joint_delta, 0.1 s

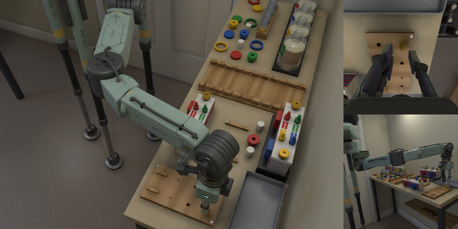R joints 49 96 -87 59 94 -96 -16, 845 -215 79, -1 1 -100, 44 -90 -2, 30. Torso joints 592. Base. Camera 1058 -512 889, -48 40 -78, 65 76 -1

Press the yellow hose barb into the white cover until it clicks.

R497495497496491509497500 B500500500
